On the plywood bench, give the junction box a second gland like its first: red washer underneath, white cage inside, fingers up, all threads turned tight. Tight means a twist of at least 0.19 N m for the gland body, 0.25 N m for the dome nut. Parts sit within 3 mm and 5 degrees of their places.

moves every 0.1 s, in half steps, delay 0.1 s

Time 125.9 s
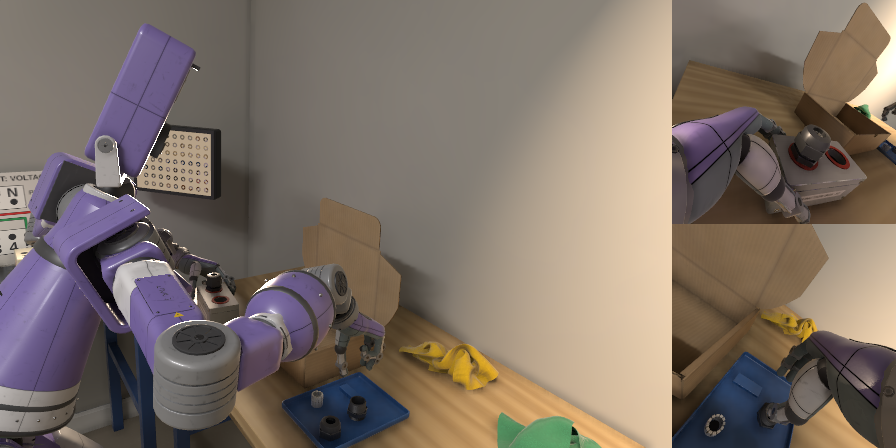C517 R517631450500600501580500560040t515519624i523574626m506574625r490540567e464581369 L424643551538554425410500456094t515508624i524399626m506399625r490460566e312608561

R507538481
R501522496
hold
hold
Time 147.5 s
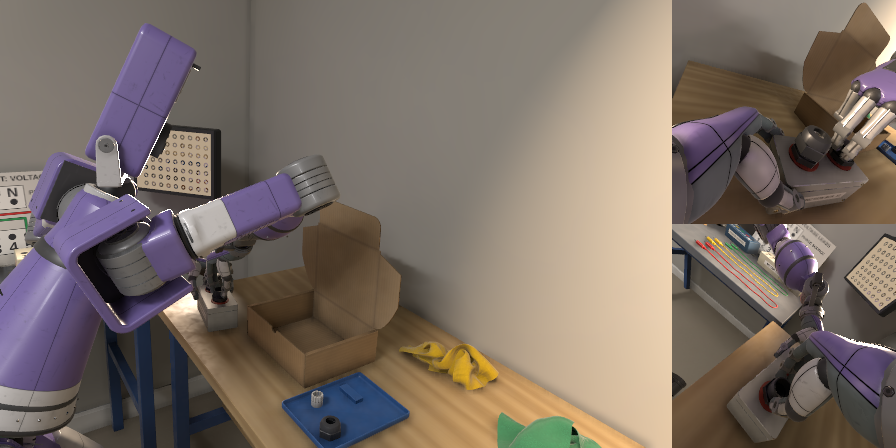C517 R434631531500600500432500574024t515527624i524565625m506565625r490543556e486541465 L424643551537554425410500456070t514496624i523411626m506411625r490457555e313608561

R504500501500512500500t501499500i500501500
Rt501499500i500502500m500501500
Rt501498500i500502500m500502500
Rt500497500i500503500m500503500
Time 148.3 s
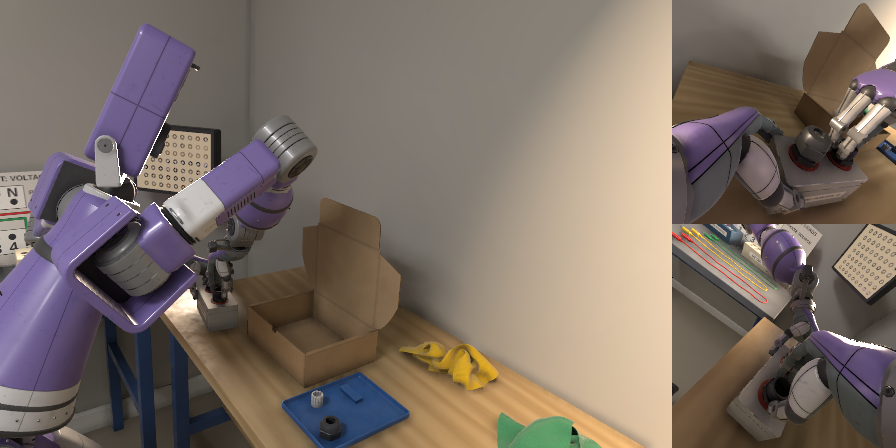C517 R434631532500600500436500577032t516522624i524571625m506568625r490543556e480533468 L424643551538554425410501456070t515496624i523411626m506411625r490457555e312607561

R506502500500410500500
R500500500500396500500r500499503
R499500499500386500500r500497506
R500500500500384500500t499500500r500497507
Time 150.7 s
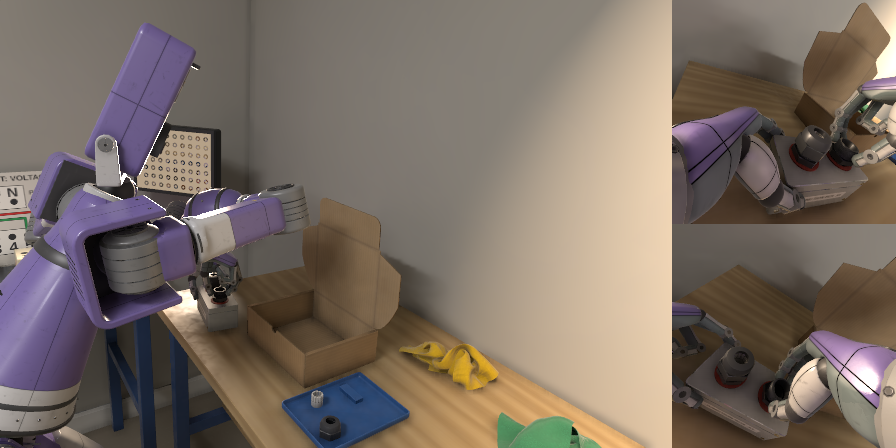C517 R434631531500600500590500543028t515523625i524566625m506564626r490540566e477564490 L424643551538554425410500456070t515496624i524411626m506411625r490457555e312607561

R500500500500538500500t502521494i498488496m500491495e485528519
R500500500500582500500t502516496i499491498m500493497r500500497
R499500501500608500500r500500497e453524543
R499500501500616500500t503517495i498490497r500500497e453496538
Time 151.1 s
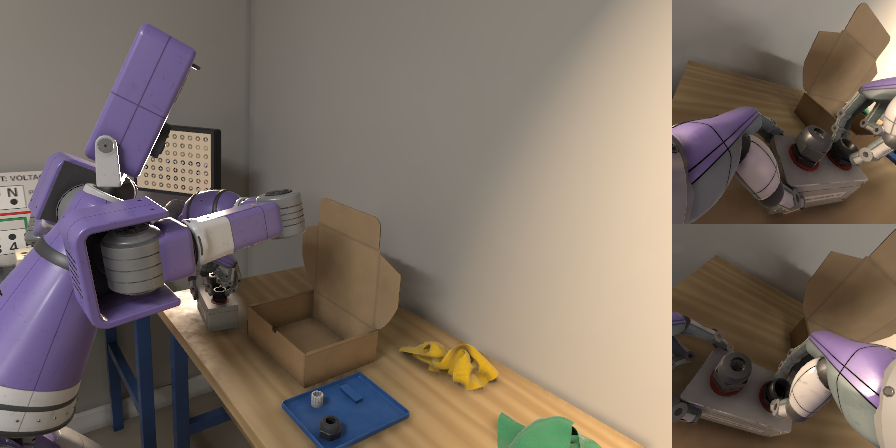C517 R434631531500600500598500518024t514525624i524564625m506564625r490540563e474569493 L424643551537554425410500456070t515496624i524411626m506411625r490457555e312607561

R500500500500618500500t504519495i498489497m500492497r500500497e462488528
R500500500500618500500t504520494i498489496m500491496r500501497e473498519
R501500501499616499500t505520494r500501497
R501500501499618499500
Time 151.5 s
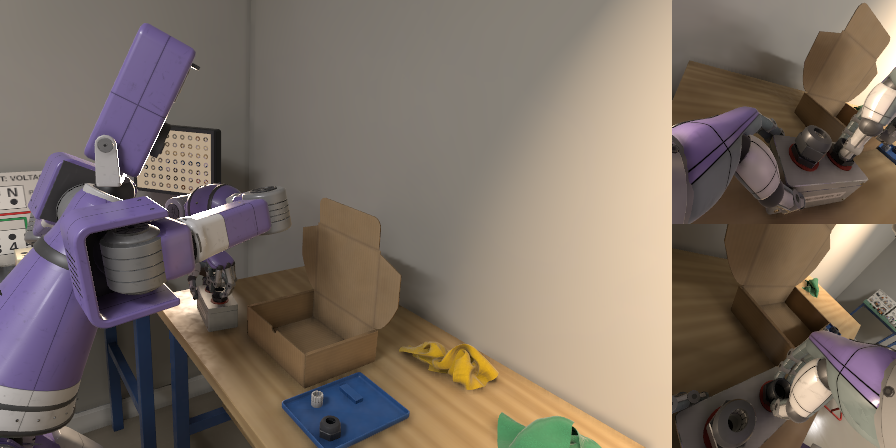C517 R434631531500600500581501441023t513526624i525564626m506564625r490541559e466569499 L424643552537554425410500456070t515496624i524411626m506411625r490457555e312607561

R501500501500618500500
R501500501500614500500i497488496r500501499
R503500500500616500500e536512474
R501500501500616500500
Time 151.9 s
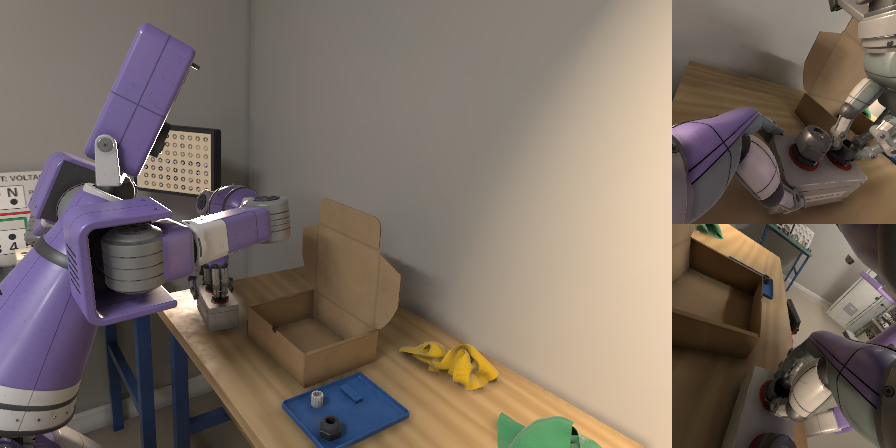C517 R434631532500600500511500401023t514526624i525564625m506564625r490542557e468574498 L424643552538554425411500455070t515496624i524410626m506411625r490457555e312607561

R501500501500616500500
R503500500500618500500
R503500500501616501500
R503500500501618501500
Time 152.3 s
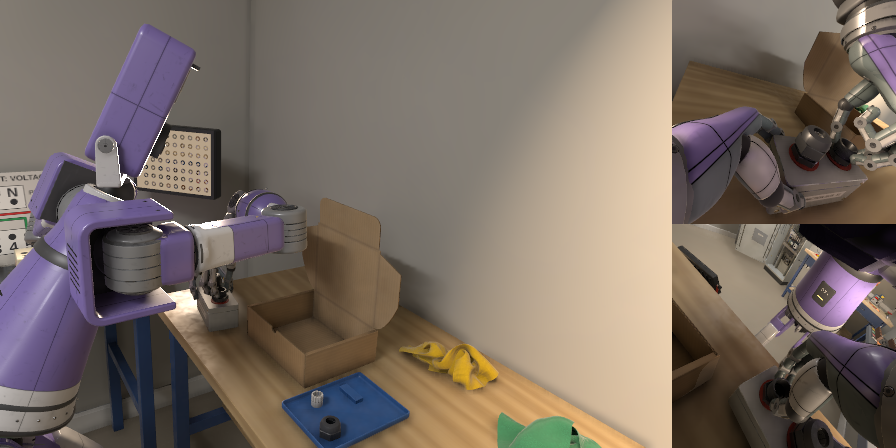C517 R434631532501600500435500424023t515526624i524564625m506564625r490542556e479576489 L424643551538554425411501455070t515496624i524410626m506411625r490457555e312607561

R503500500501618501500
R503500500499616501500
R503500500499614501500 Lt503468496
R503500500501608501500t504517496i498489497m499493498r500501499
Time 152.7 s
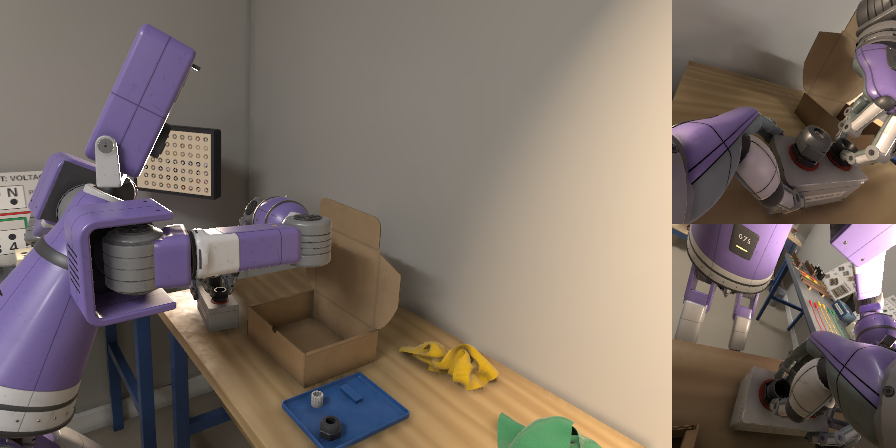C517 R434631532501600500400501495023t515526624i524564625m506564625r490542556e491575472 L424643551538554425410501455070t515496624i524410626m506411625r490457555e312607561

R501498499501574501500t501507499i499495499m500497499r500501500
R501498499501540501500t499500500i500501500m500501500r500499500e508472474
Rt500499500r500499501
R500500500501506501500t501499500i500501500m500501500
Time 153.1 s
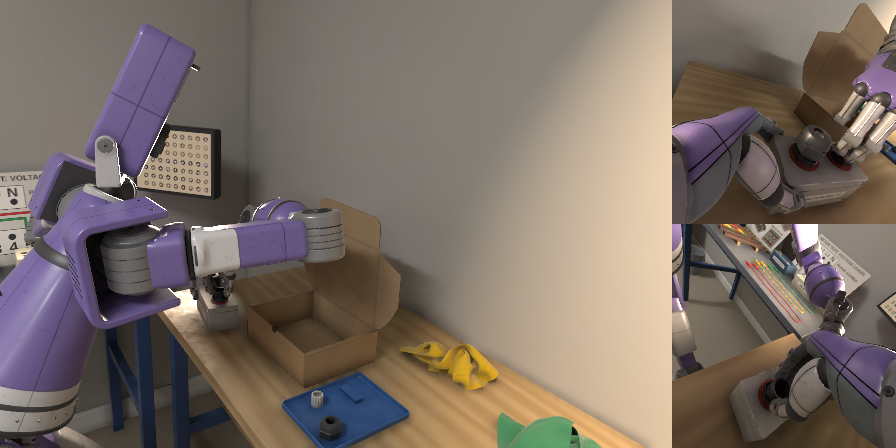C517 R434631532500600500412500548026t514525624i524566626m506565625r490543556e495568462 L424643551538554425410501456070t515495624i524410626m506411625r490457555e312607561

R500500500t501498500i500502500m500502500
R501500499500500500500t501497500i500503500m500503500
hold
R500500500500496500500t500499500i500503500m500503500r500500502
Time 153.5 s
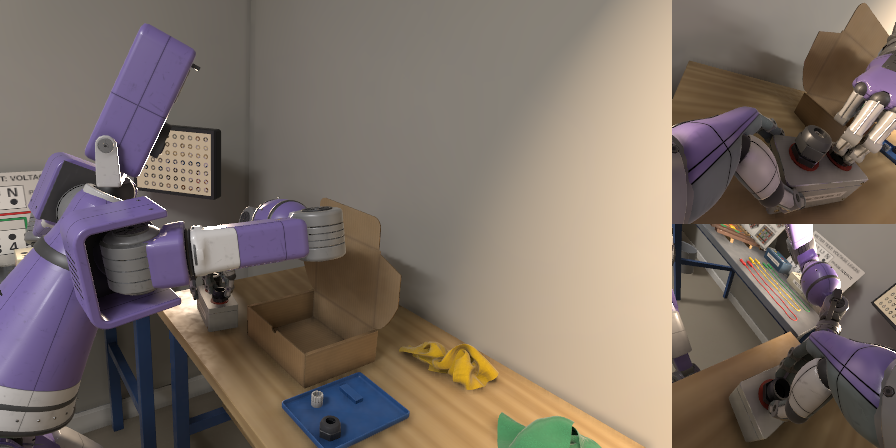C517 R434631532500600500413500550031t515523624i524568626m506568625r490542557e495567461 L424643551538554425410501456070t515496624i524410626m506411625r490457555e312607561

R500500500500466500500t500501500r500499505
R500502500499424499500t500501500i499501500r500499505
R500502503500396500500r500499505
R499500501499386501500r500499504
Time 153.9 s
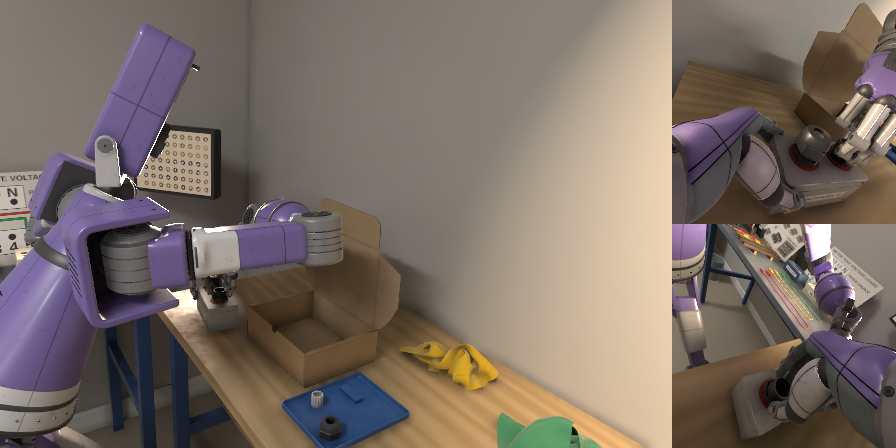C517 R434631531501600500404501527034t515522624i524571626m506571625r490541561e494572465 L424643551538554425410501456070t515496624i524410626m506411625r490457555e312607561

R499498501500386500500r500499503
R500498500500384500500r500500502
R500500500499384499500
R500500500500384497500
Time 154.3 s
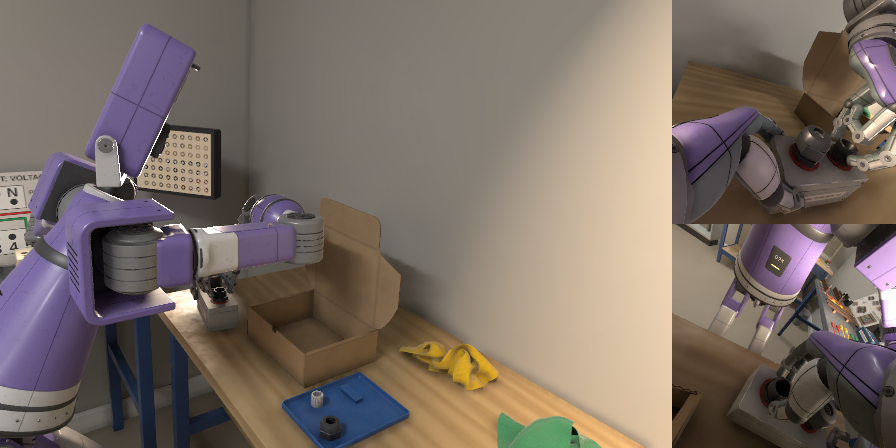C517 R434631532499600501414500448034t515522624i524571626m506571625r490540565e484577482 L424643551538554425410501456070t515496624i524410626m506411625r490457555e312607561

R499500501500384497500
R500500500500384497500
R500500500500386497500e450478541
R500500500500382497500
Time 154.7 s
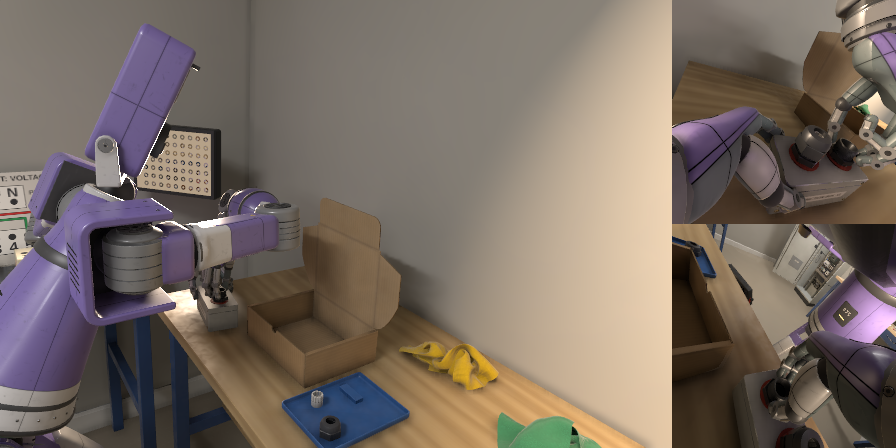C517 R434631532499600500479500402034t515522624i524571626m506571625r490540566e472575495 L424643551537554425410501456070t515496624i524410626m506411625r490457555e312607561

R501500501501386499500
R500500500500384500500
R500500500500384500500
R500500500500386500500t500501500i500498500m500499500
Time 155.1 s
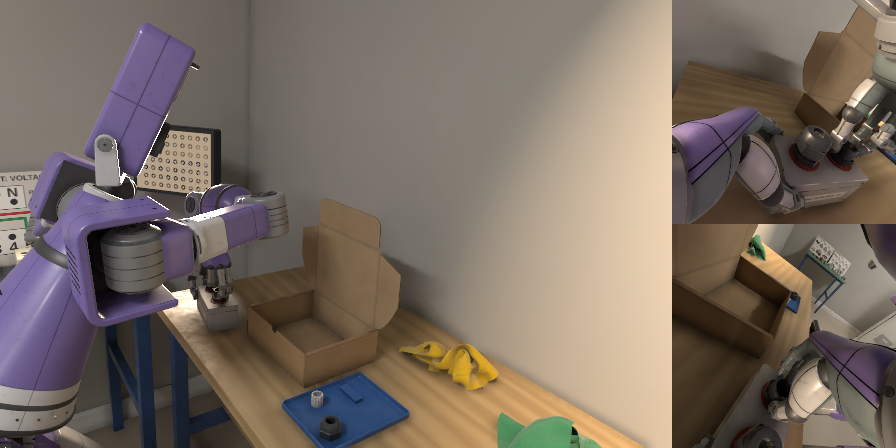C517 R434631532499600500558501419034t515522624i524571626m506571625r490540566e466570499 L424643551538554425410501456070t515496624i524410626m506411625r490457555e312607561

R501500499500388500500t500505500i500494500m500495500e521480484
R501500499500388500500i500494500e532488475
R500500500500388500500t500501500i500493500m500495500e545504465
R501498501500388500500t499499500i500498500m500498500e552502455
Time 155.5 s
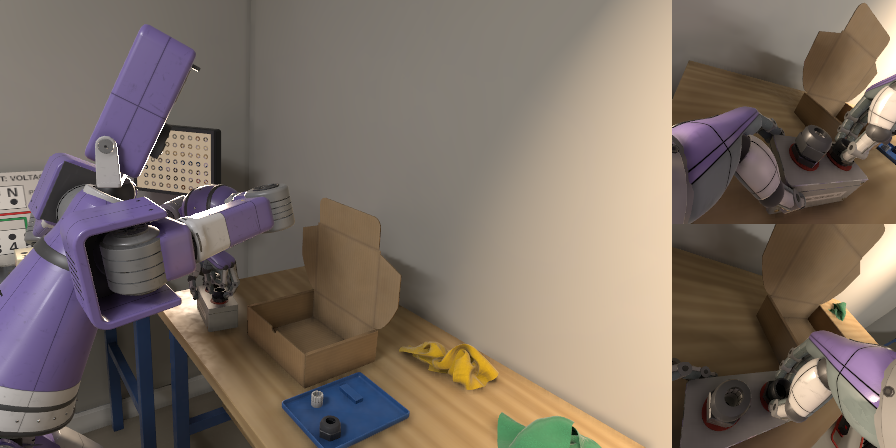C517 R434632531500600500599500487027t516525625i524566626m506567625r490540566e469566497 L424643551538554425410501456070t515496624i524410626m506411625r490457555e312608561

R500500500500420500500t499508499i500496499m500498499
R499500499500462500500t500517496i499493497m500495498r500500497
Rt501524493i498489496m500492496
R500500500500502500500t501522493m500491496r500500497
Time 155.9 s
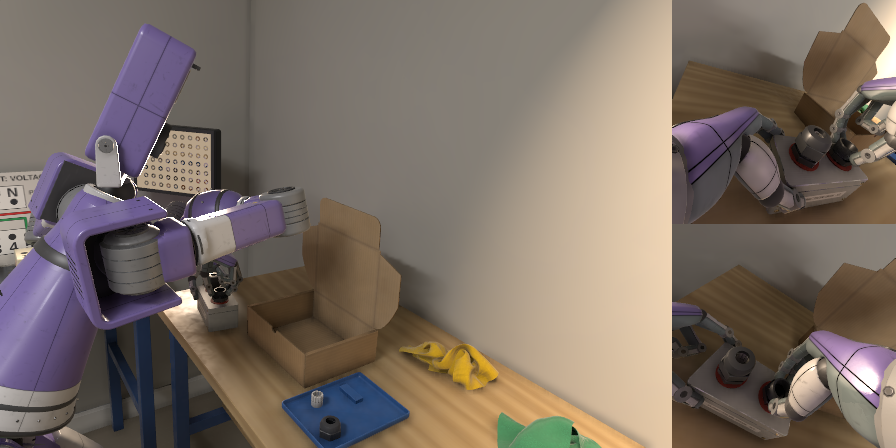C517 R434631531500600500590500543025t516526625i524565626m506566625r490540565e477566490 L424643551538554425410501456070t515496624i524410626m506411625r490457555e312607561

R501500501500534500500i498487496m500490496r500500497e483522517
R501500501500578500500
R500500500500606500500r500500497e454520542
R500500500500614500500e451492539
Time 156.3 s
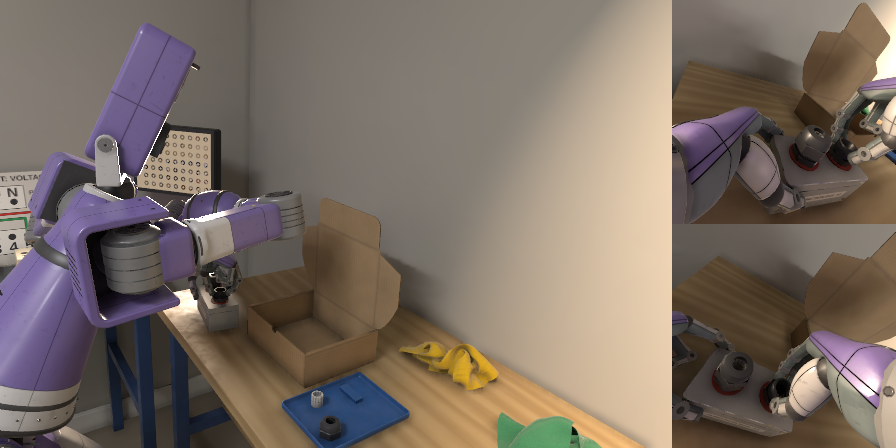C517 R434631532500600500598500519023t515527624i524564625m506566625r490540561e474570493 L424643551538554425410501456070t515495624i524410626m506410625r490457555e312607561

R500500500500616500500i498489497r500501497e461484529
R500500500500614500500e473496519
R500500500500614500500
R500500500500614500500t504522493r500501499
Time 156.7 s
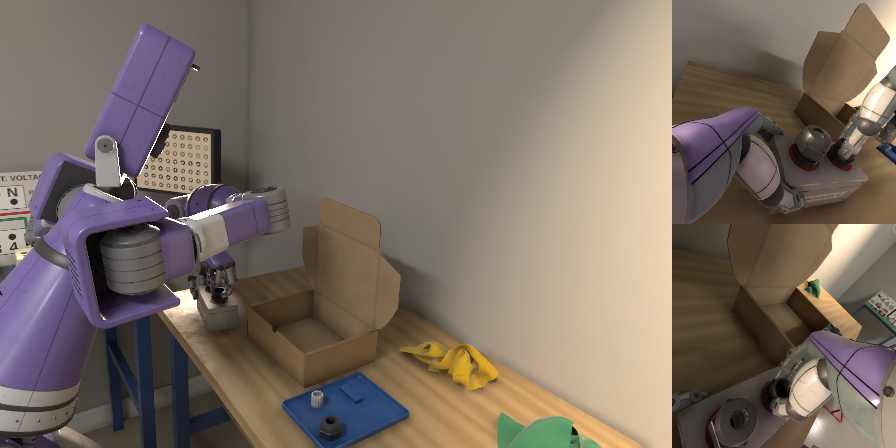C517 R434631532500600500581500441023t514527624i524564626m507566625r490541558e466569499 L424643551537554425410501456070t515495624i524410626m506410625r490457555e312607561

R500500500500616500500
R500500500500614500500
R500500500500614500500i498488496m499489496r499501499e535514472 Lt504468497i498515499m500516497
R500500500500614500500
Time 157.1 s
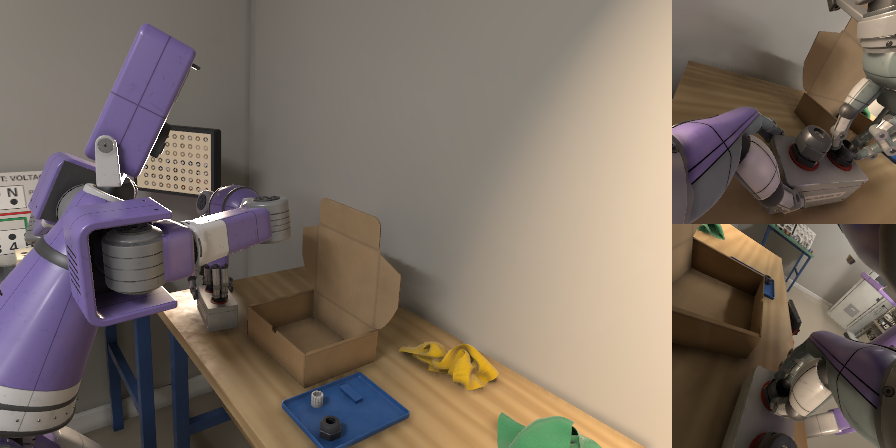C517 R434631532500600500512500401023t515527624i524565626m507566625r490542557e468574498 L424643552537554425410500456070t515495624i524410626m506410625r490457555e312607561

R500500500500612500500
R500500500500614500500
R500500500500612500500
R500500500500616500500
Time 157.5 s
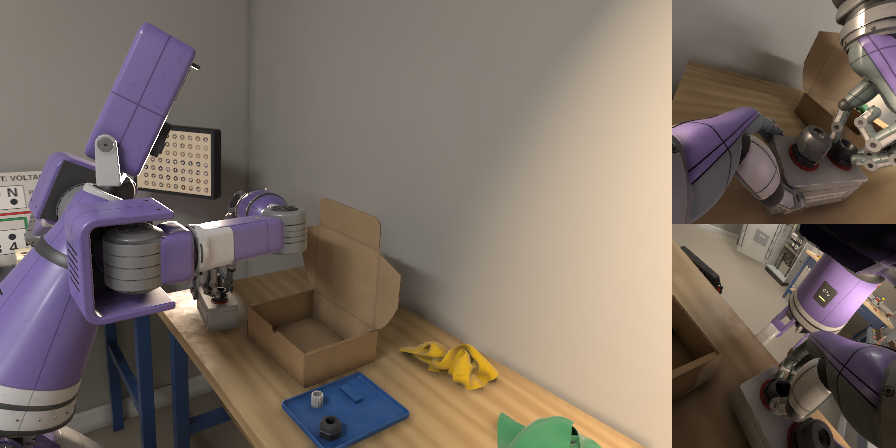C517 R434632532500600500436500423023t516527624i525564626m506565625r489543556e478576489 L424643552537554425410500456070t515496624i523411625m507411625r490457555e313607561

R500500500500616500500
R501500501500614500500e554480413
R501500501501616501500
R501500501501614501500
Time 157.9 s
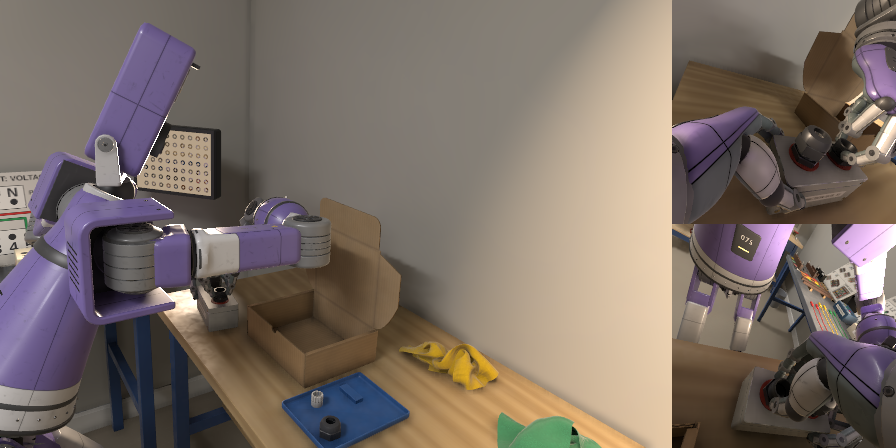C517 R434632532501600499400501494023t516527624i525564626m506565625r489543556e491575472 L424643552538554425410501456070t515496624i523411625m507411625r490457555e312607561

R500500500501590501500
R500500500501560501500e505450474
R499500501500538500500e496446493
R499500501500532500500e486434503
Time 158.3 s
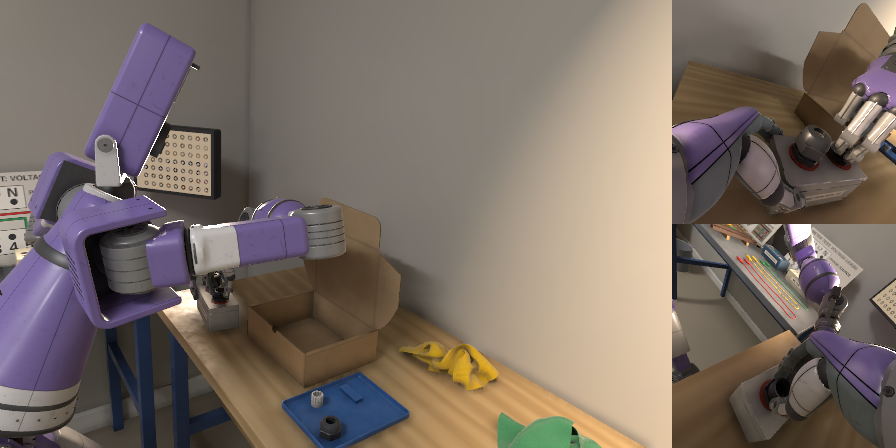C517 R434632531500600500416500555023t516527624i524564626m506565625r489543556e495565461 L424643551538554425410501456070t516496625i523410625m507411625r490457555e312607561

R496500501500530500500t504522493i497488496e471406516
R493500499499530501500e434358537
R499500499499530501500t503516496i498492498m500493498
R504500501500524500500t501505499i500498500m500499500
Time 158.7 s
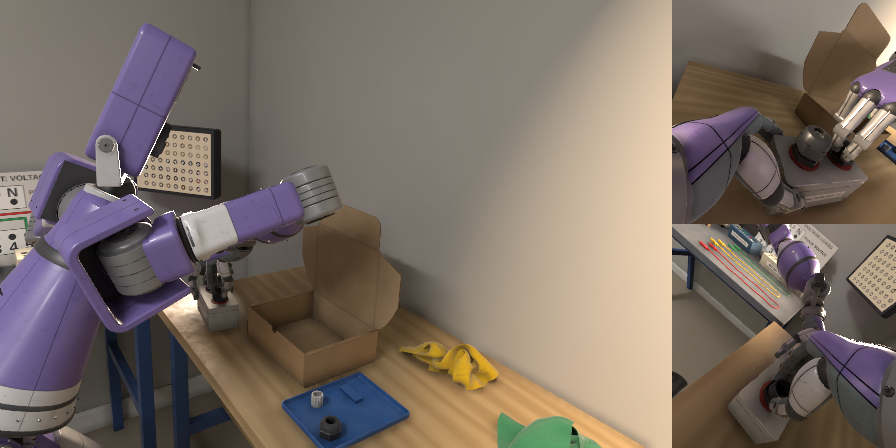C517 R433632531500600500431500572023t516526624i523563625m506565625r489543556e489545464 L424643551537554425410500456070t515496624i523411625m507411625r490457555e312607561

R504500501501516499500t500500499i501501500m500501500
R504500501t500499500i501501500m500502500
Rt500499500i500502500m500502500
Rt500498500m500503499
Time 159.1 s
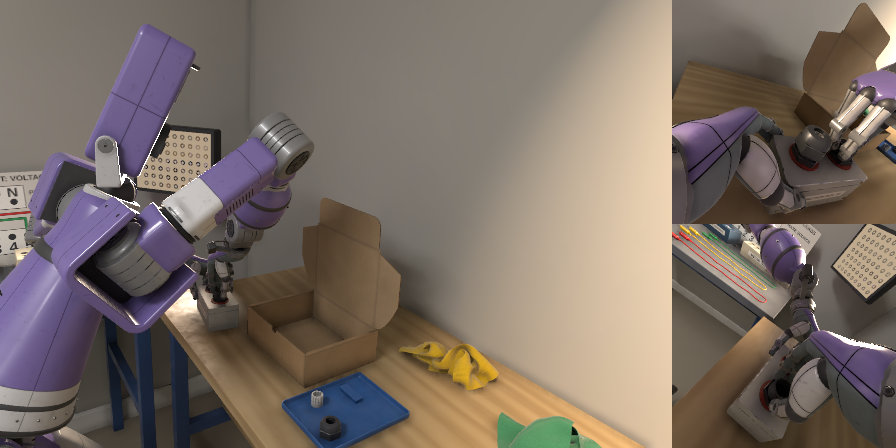C517 R434632531500600500440500580027t515525624i525566626m506566625r489543556e476529470 L424643551537554425410501456070t516496625i523411625m507411625r490457555e312607561

Rt500496500i500504500m500505500
Rt500497500i500504499m500505500
R499500501500494500500m500505500
R496500501500466500500i500501500m500505500e572584472
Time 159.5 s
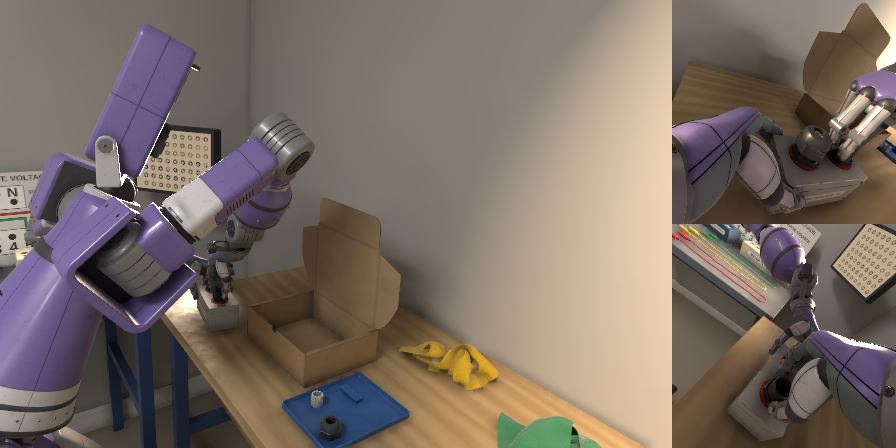C517 R434632531500600500440500580033t515521624i525570626m506568625r489543556e476530470 L424643552538554425410501455070t516496624i523411625m507411625r490457555e312607561

R497500503499438499500i500499500
R500502500499418501500m500506501
R503502500500402500500m500505501
R500500500500390500500i500502500m500500501r500499502
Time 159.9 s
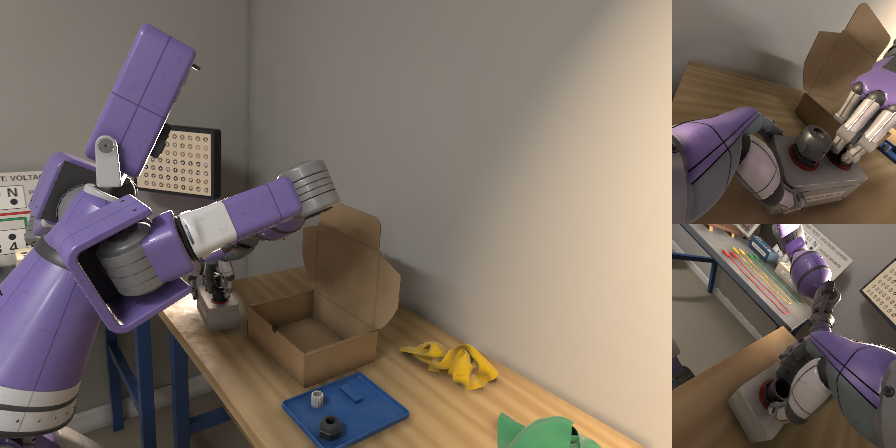C517 R434632532500600500415500553035t515521624i525570625m506572625r489543556e491552465 L424643551538554425410500456070t515496625i523411625m507411625r490457555e312607561

R499498501500384500500t500501500i500502500m500498500r501498506
R499498501499386501500i499501500r501497507 Lt502468496i500514500
R500500500499384499500m501499500r500499506
R500500500499382499500m501499500r500500504
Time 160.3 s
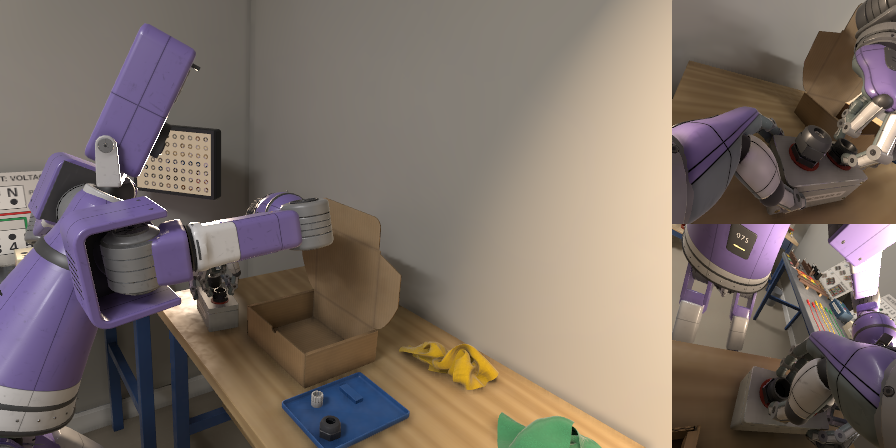C517 R434632532500600500403500477035t515522624i524572625m506572625r490541561e488568476 L424643551538554425410501456070t515496624i524411625m507411625r490457555e312607561

R499500499499386499500e436516575
R497500500500386500500r500500502e440526562
R500500500501386499500
R500502500500384497500
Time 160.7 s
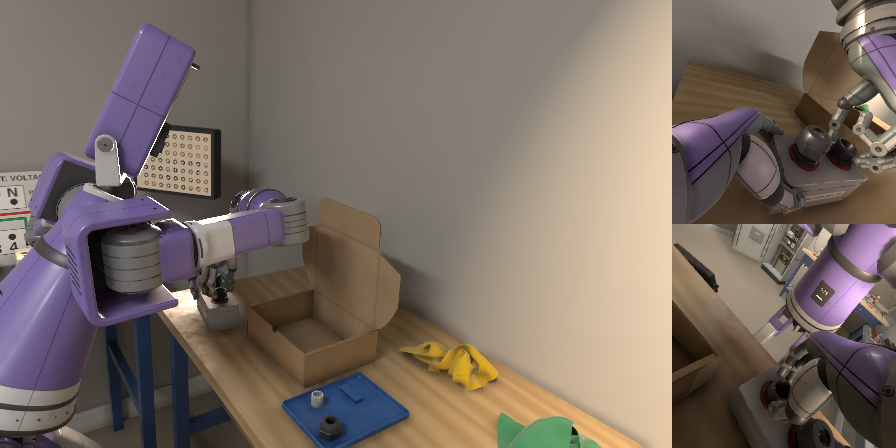C517 R434631531499600500451499413035t515522624i524571625m507571625r490541565e476572492 L424643552538554425410500456070t515496624i524410625m507411625r490457555e313607561

R501500501501386496500
R499500501500386497500
R500500500501386499500
R500500500501384499500
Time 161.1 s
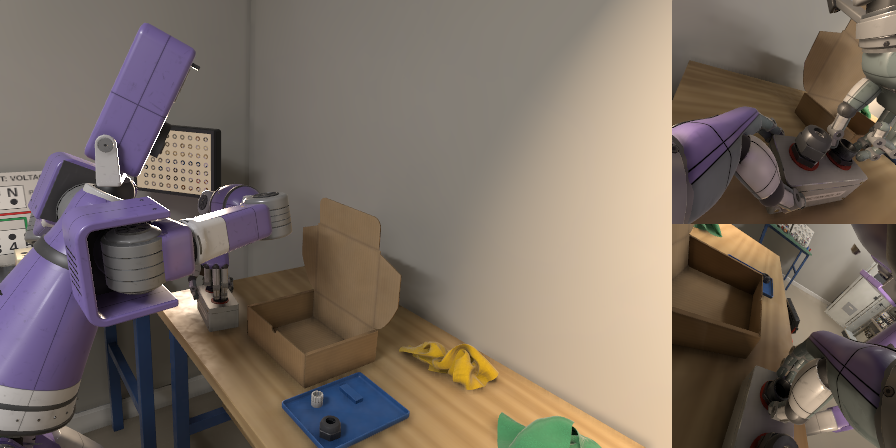C517 R434632532499600500530500405035t515522624i524571625m507571625r490540566e467571499 L424643551538554425410500456070t515495624i524410625m507411625r490457555e312607561

R500500500501386499500
R500500500500388500500t500503500i500497500m500497500e514482488
R500500500500386500500t500504500i500496500m500495500e527504481
R500500500500388500500t500504500i500496500e539506471
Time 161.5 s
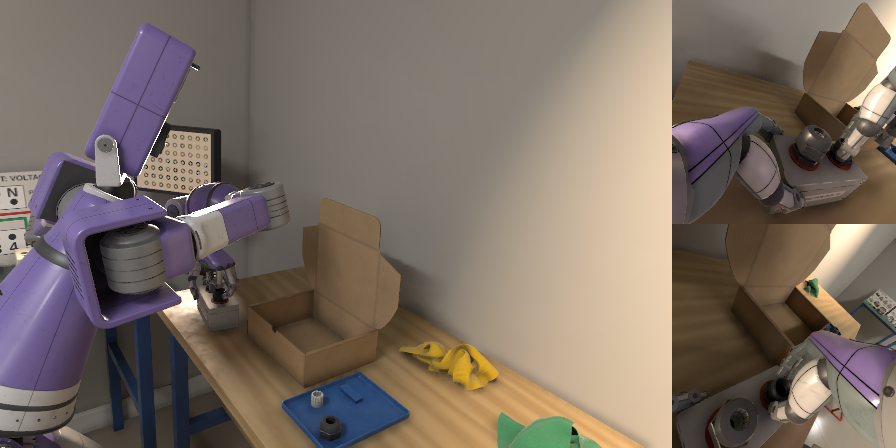C517 R434632532500600500591500458033t515523624i524571625m507570625r490540566e467566499 L424643551538554425410500456070t515495624i524410625m507411625r490457555e312607561

R500500500500386500500t499504500i500496500m500495500e550512459
R500498500500400500500t499499500i500496500m500501500
R500500500500438500500i500498500m500501500
Rt500507499m500496499r500500499
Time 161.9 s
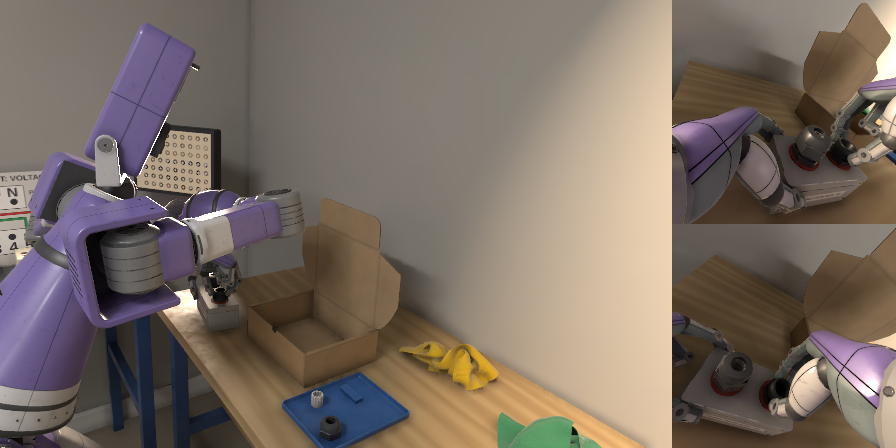C517 R434632532500600500594500534027t516525625i524567626m506567625r490540566e476567491 L424643551538554425410500455070t515496624i524410625m507411625r490457555e312607561

Rt501516496i499495498m500492497r500500497
R500500500500514500500t501513497i499494498m500493498e497518506
R500500500500556500500t501514496i499493498m499493497r500500497
R500500500500594500500m499492497r500500497e458528540
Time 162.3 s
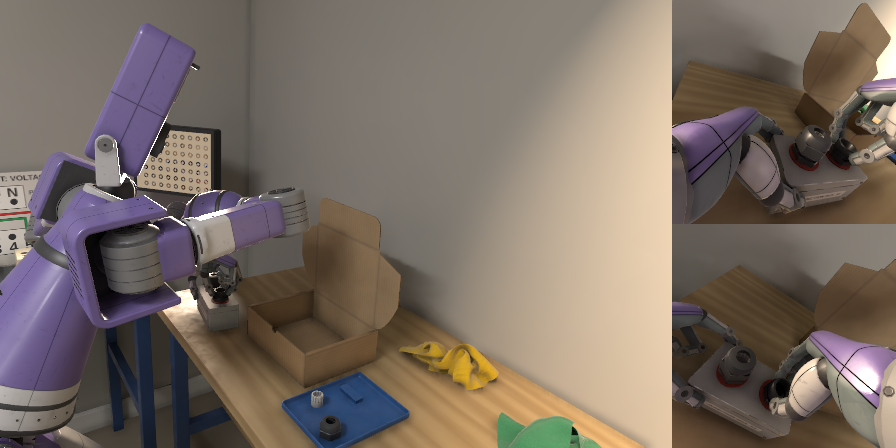C517 R434632532500600500592500540025t515527624i524566625m507566625r490541564e477567490 L424643551538554425410500455070t515495624i524410625m507411625r490457555e312607561

R500500500500612500500t501514496e453502540
R500500500499614499500t502517496i499492498m500491497r500500497e458484532
R500500500499616499500t502519495i499491498e465486525
R500500500500616500500t502520494i499491497m500490496r500501497e480502514
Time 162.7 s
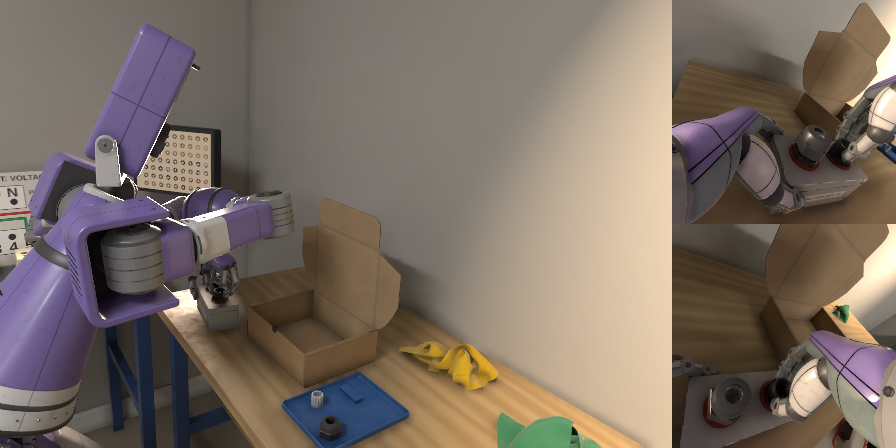C517 R434632532500600500595500470024t515527624i524565625m506566625r490541560e468569498 L424643551537554425410500456070t515495624i524410625m507410625r490457555e312607561

R500500500500616500500t503520494
R499500499500614500500r500501498
R500500500500614500500r500501498
R500500500500612500500
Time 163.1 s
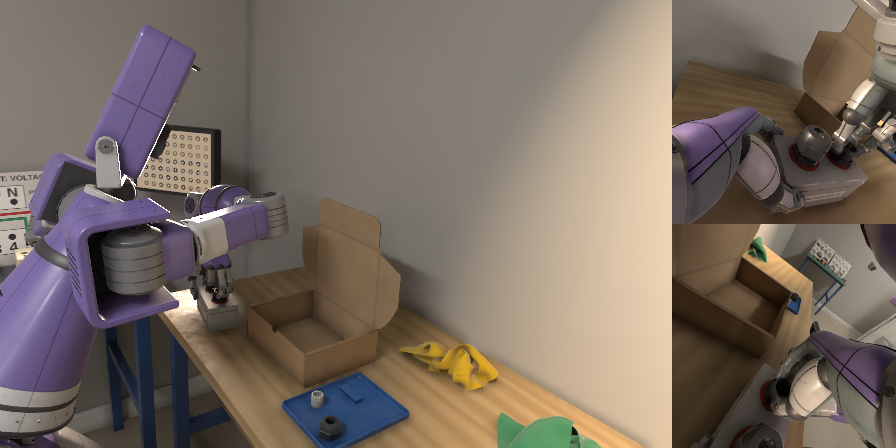C517 R434632532500600500541500409024t515527624i524565625m506566625r490542557e466572499 L424643551537554425410500456070t515495624i524410625m507411625r490457555e312607561

R500500500500612500500t503517495i498492498m499491497r500501499 L500500500500500500500
R501500499500614500500t502513497i498494499m499492498e550508457
R501500499500616500500
R500500500500616500500t502514496i499493498m500492497
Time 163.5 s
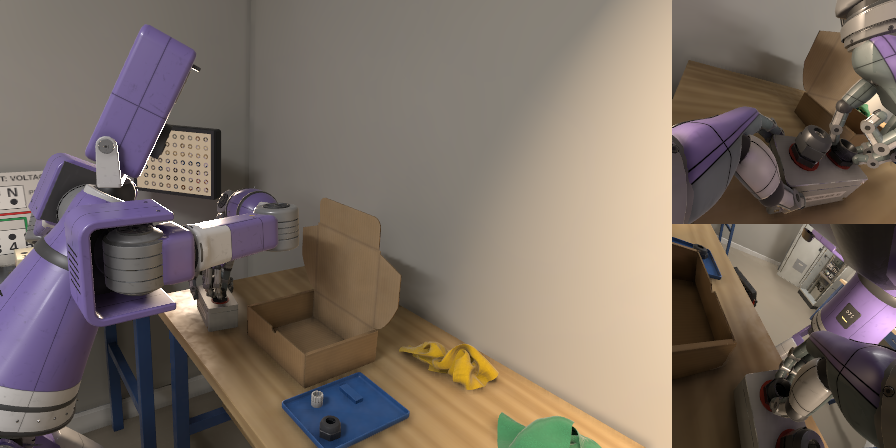C517 R434632532500600500462500407024t515527624i524566625m506566625r490543556e474576493 L424643552537554425410500456070t515495624i524410625m507410625r490457555e313607561

R500500500500614500500t502517495i499492497m500491496
R500500500500614500500t502514496i499493498m500493497
R501500499500616500500t502517495i499492498m500492497
R501500499500614500500t502519495i498491498m500491497
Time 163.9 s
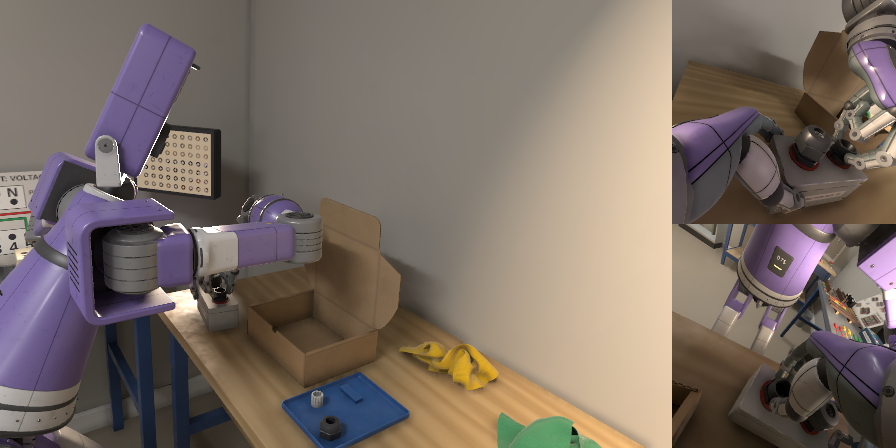C517 R434632532500600500406500465024t515527624i524566625m506566625r490543556e487576479 L424643552537554425410500456070t515495624i524410625m507410625r490457555e313607561

R500500500500608500500t502520494i498490497m500490496
R500500500501592501500t501513497i499494499m500493498
R500500500501560501500t500503499i500498499m500498499 Lt503468497m499516498
R500500500501528501500t500499500i500501500m500501500
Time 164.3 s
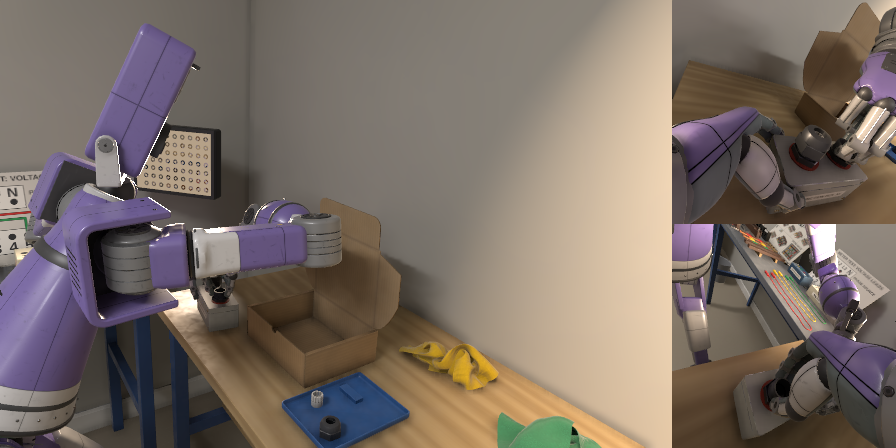C517 R434632532500600500408500538024t515527624i524566625m506566625r490543556e495571463 L424643552537554425410500456070t515495624i524410625m507410625r490457555e312607561

Rt501499500i500502500m500501500
Rt501499500i500502500m500502500
Rt501498500i500502500m500503500
Rt500497500i500502500
